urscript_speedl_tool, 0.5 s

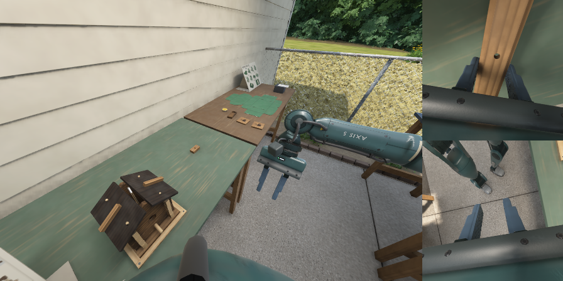R 164 369 233, -29 86 -41, -81 0 59, 34. L -735 519 -28, -1 100 0, -94 -1 -35, 43. Base. Head -5 38. Camera 593, 0 62 79, 100 0 0

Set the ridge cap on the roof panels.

speedl(in_tool([0.000, 0.000, 0.000, 0.00, 0.00, 0.00]), a=5) # right
rq_move(176) # right
speedl(in_tool([-0.035, -0.129, -0.117, -0.01, -0.01, 1.40]), a=5) # left
rq_move(177) # left
set_base([0.000, 0.000, 0.000])
set_head([0.00, 0.00])
